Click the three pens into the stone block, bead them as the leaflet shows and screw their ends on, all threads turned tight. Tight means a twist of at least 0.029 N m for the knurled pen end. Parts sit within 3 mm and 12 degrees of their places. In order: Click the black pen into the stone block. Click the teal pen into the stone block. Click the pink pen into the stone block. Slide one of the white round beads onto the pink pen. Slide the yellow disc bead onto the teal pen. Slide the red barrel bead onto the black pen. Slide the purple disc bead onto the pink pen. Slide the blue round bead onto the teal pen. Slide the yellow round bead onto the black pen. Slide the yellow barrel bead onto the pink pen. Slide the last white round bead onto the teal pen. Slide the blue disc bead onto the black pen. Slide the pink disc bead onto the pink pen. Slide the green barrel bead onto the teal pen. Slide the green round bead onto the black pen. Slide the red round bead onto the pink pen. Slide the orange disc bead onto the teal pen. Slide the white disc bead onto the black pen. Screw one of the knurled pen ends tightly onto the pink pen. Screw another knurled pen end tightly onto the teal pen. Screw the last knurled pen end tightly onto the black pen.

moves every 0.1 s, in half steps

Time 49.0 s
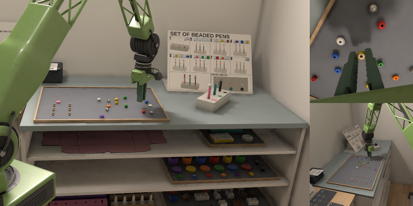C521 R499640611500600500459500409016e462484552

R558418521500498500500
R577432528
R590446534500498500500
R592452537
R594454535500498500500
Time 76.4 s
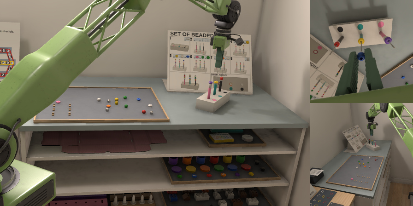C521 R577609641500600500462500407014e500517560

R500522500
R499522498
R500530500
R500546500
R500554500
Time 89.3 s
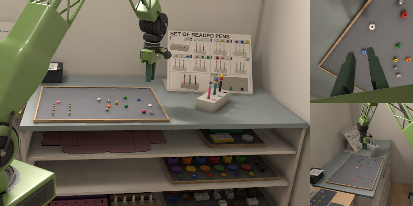C521 R505625627501600500461501408024e459484553

R401538464
R399538466498502501500
R406546467
R419552470501502502500
R439548478
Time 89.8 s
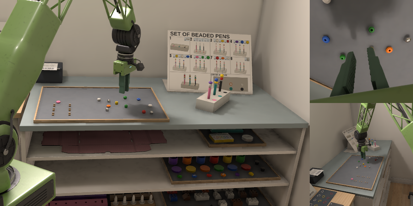C521 R478638617500600500459500409024e449481555

R463534487
R482518494
hold
hold
hold
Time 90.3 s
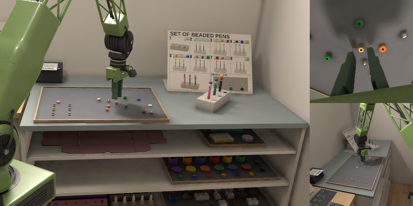C521 R473642615500600501459501409024e447482557

R500514500
R501526502
R501532502
R502526499
R502518499
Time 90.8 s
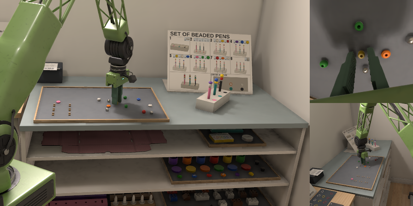C521 R473649615500600500459500409024e449486561

R500510500
R500504500
hold
hold
R500500500500500500486
hold
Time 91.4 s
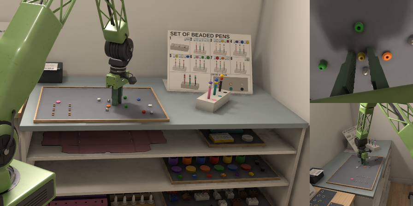C521 R473650615500600500459500409023e449487562

hold
hold
R500496500
R500476500
R504452502
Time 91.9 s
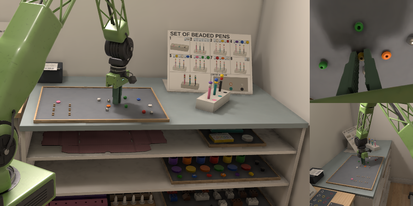C521 R473648615500600500459500409012e449485560

R518428503
R536418506
R562424507
R583442510
R599458510497498500500
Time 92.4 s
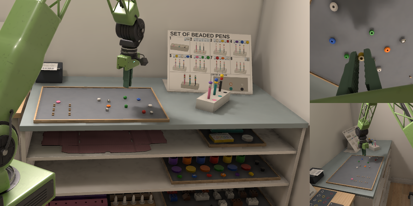C521 R485629617500600500459500409012e451478550

R601464513
R601466513
R603466512
R603464512
R601464513502498499500
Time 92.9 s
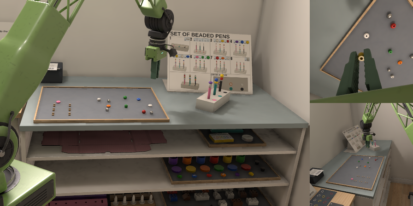C521 R513619620500600499460499408012e463482547

R601466513
R603466512
R602466515
R601466513
R603470512
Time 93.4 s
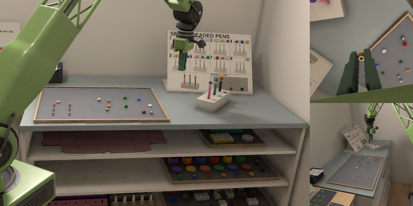C521 R540610624500600500460500408012e477488547

R603476512500498500500
R604490513
R598504513
R579512509
R553512507
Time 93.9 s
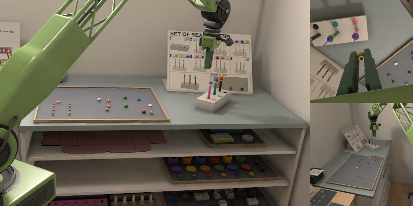C521 R565608627499600500461499408012e492500550

R528506505
hold
hold
hold
R499510498
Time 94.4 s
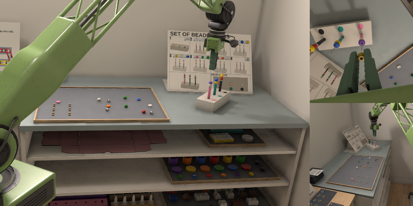C521 R569608627500600500461500408012e494502550

R500518497
R502520499
R501518502
R500526500
R500538500
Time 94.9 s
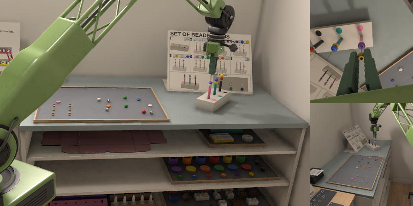C521 R569614627500600500461500408012e495504551

R500542500
R500536500
R500520500
hold
hold
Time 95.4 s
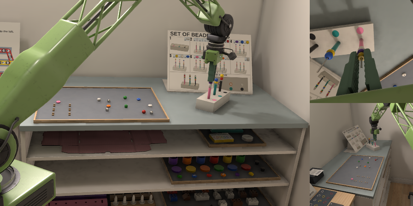C521 R569621627500600500461500408012e497507553

hold
hold
R500500500500500500512
hold
hold
hold
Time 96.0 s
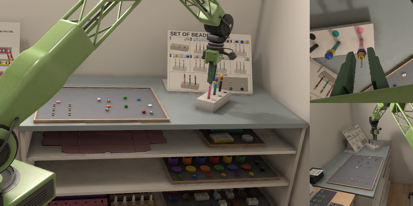C521 R569621627500600500461500408024e497507553

R500488500
R500466500
R493438498
R483418499
R456430498
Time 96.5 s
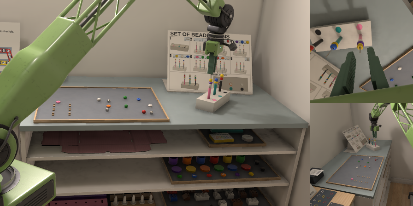C521 R567609627500600500461500408024e493502550

R422466496
R400500494
R395518495
R395528495500502500500
R397532494
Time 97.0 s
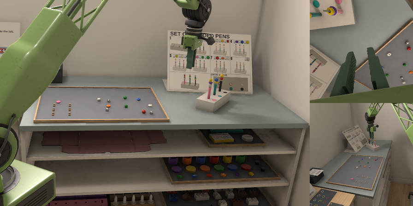C521 R543609626500600500461500408024e478489548

R397532494
R397532497
R397532497
R397532494
R397534494
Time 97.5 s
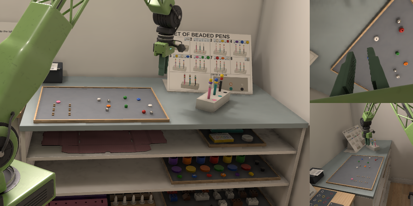C521 R515617624501600500460500408024e464483548

R397532494
R398532495500502500500
R398532495
R397532494
R397532494
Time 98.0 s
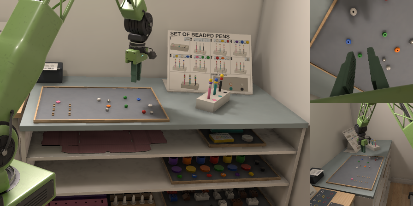C521 R488626623501600500460501409024e451479551

R398534495
R397534497500500503500
R401538495
R408546495
R425550496500502500500
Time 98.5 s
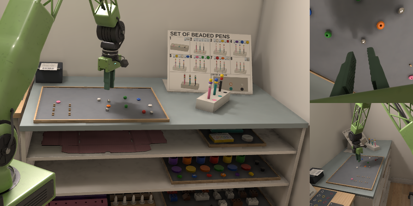C521 R462636621500600500460500409024e439480557

R446542499
R470526499
R487512498
hold
hold
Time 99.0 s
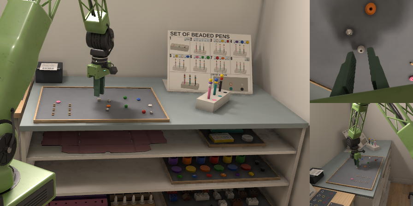C521 R454643621500600500459500409024e435482561

hold
R501514502
R501526502
R501532502
R500526500
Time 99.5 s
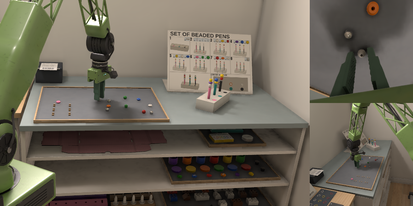C521 R454648621500600500459500409024e436485564

R500518500
R500510500
hold
R500502500500500500488
hold
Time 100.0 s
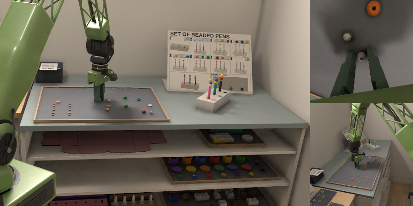C521 R454650621500600500459500409024e437486566

hold
hold
R500496500
R500476500
R504450502
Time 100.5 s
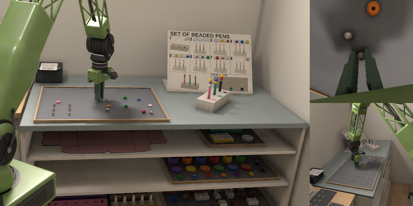C521 R454646621500600500459500409014e436485564

R521426503
R542418506
R569430509
R592450515498498501500
R605468518
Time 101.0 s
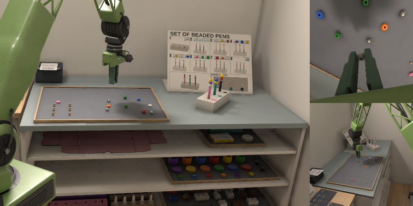C521 R471629624500600500460500408014e441478554

R607472516
R605472518
R607474516
R607474516502498499500
R607472516
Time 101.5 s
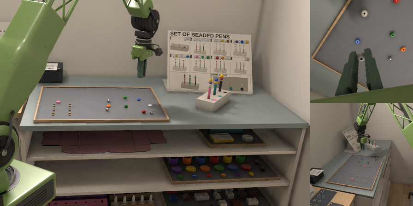C521 R499621628499600500461500408014e455482552

R606474519
R606474519
R607474516
R607472516499498498500
R606474519
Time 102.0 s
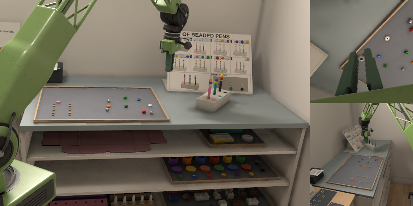C521 R527614633500600499461499408014e470489553

R605474518
R607474516502500499500
R607474516
R608478518
R608484518500498500500
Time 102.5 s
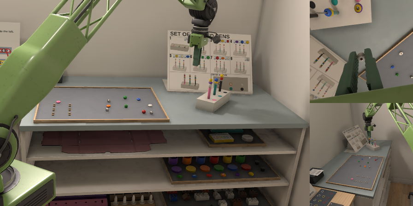C521 R553608637500600500462500408014e485500555

R605494518
R599506517
R580512513
R556514510
R526508506
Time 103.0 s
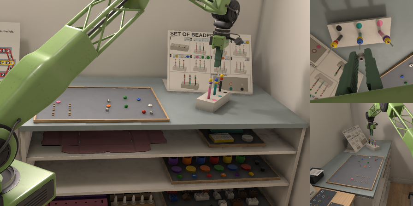C521 R577609641499600500462499407014e500516560

R510504502
hold
hold
R500508500
R500516500
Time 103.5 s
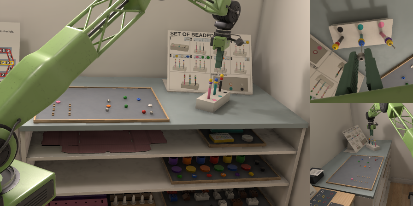C521 R577610641500600500462500407014e500517560

R500520500
R498520501
R498528501502500499500
R500538500
R500538497
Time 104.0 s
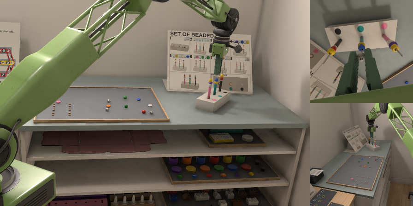C521 R577618641500600500462500407014e501519561

R500532500
R500518500
hold
hold
hold
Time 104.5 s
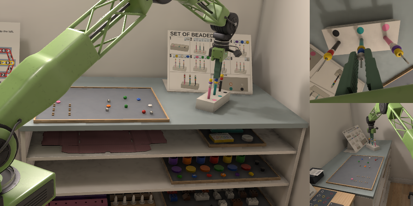C521 R577621641500600500462500407014e502520561

R500500500500500500510
hold
hold
hold
R500496500
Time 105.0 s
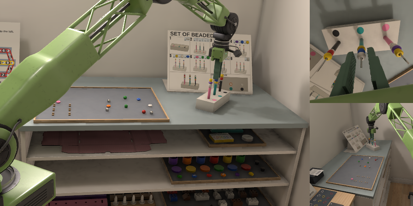C521 R577621641500600500462500407024e502520561

R500476500
R497450500
R486426499
R468422496
R434450494
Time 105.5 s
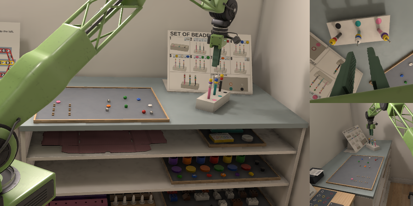C521 R572606640500600501462501407024e498513559

R404490490
R393524489498498501500
R396538487
R399546490500498500500
R399548490500498500500
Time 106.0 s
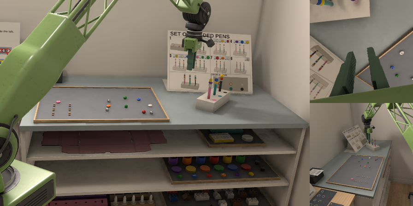C521 R545614638501600500464501407024e482499556

R399550490
R400550488498498501500
R399548490498496501500
R399548490
R400548488501498502500
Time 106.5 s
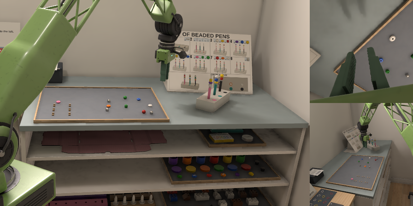C521 R518627635500600500466500406024e470493558

R401550490501498502500
R407554490500498500500
R413558491
R435552492
R458540494
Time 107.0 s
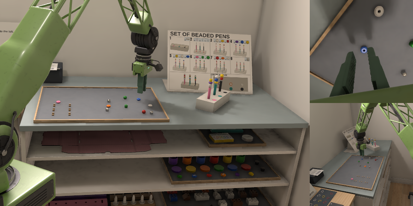C521 R497641632501600500467500406024e460492563

R479522497
hold
hold
hold
R501514502
